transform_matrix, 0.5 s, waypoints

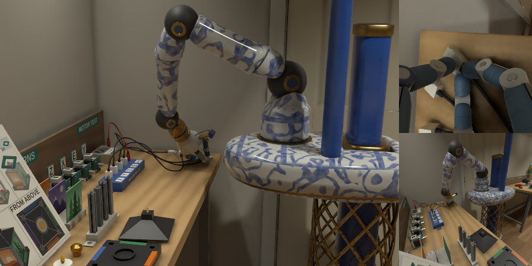R 334 -204 11, -37 -61 -71, 35 61 -71, 8, tips 0 -21 147, 8 0 144, -8 0 144. Base. Camera 66 1374 510, 17 -95 -25, -98 -18 0
matrix: -0.861 0.353 -0.367 0.334 0.509 0.611 -0.607 -0.204 0.010 -0.709 -0.705 0.011; gripper: 0.008; thumb: 0.000 -0.021 0.147; index: 0.008 0.000 0.144; middle: -0.008 0.000 0.144
base: 0.000 0.000 0.000

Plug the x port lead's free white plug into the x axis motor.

matrix: -0.861 0.353 -0.366 0.340 0.508 0.611 -0.607 -0.199 0.010 -0.709 -0.705 0.037; gripper: 0.006; index: -0.006 0.000 0.137; middle: 0.006 0.000 0.137
